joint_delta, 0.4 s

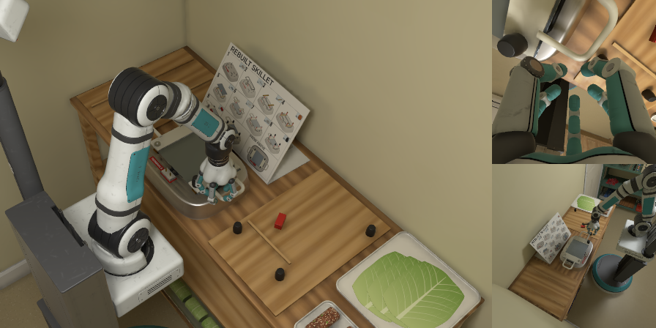R joints -12 12 134 1 34 123, 421 83 153, 0 1 -100, -37 -93 -1, 42, tips 0 -29 146, 28 -9 147, 17 23 147, -17 24 147, -28 -8 147. Torso joints 774. Base. Camera -269 -794 1556, 44 49 -75, 77 -64 4

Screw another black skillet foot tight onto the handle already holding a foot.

R668538497489464477501t500500499i500500500m500500500r500500500l500500500 B500500500
